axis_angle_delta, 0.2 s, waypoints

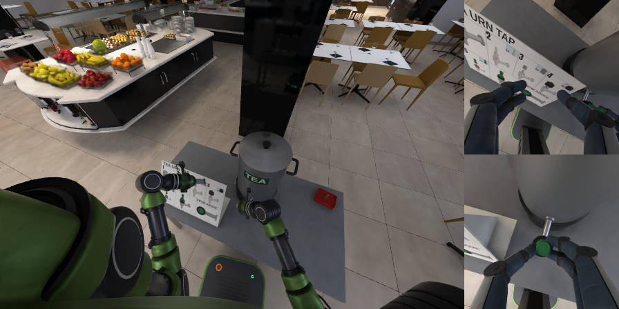R 410 5 214, 45 2 -89, 17 -98 7, 11, tips 0 -14 145, 12 15 148, -12 12 147. L 408 262 340, 43 -6 -90, 26 -95 19, 47, tips 0 33 145, 12 -32 147, -12 -32 147. Base. Camera 105 17 991, 61 14 -78, 22 -98 0

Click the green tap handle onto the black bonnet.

right position: 0.0 0.0 0.6; rotation: -0.92 -0.03 0.40 0.1; gripper: 1.6; thumb: 0.0 -0.3 -0.1; index: 0.0 0.2 0.0; middle: 0.0 0.4 -0.1
left position: 0.0 0.0 0.0; gripper: 4.7; thumb: 0.0 0.0 0.1; index: 0.0 0.0 0.0; middle: 0.0 0.0 0.0
base: 0.0 0.0 0.0
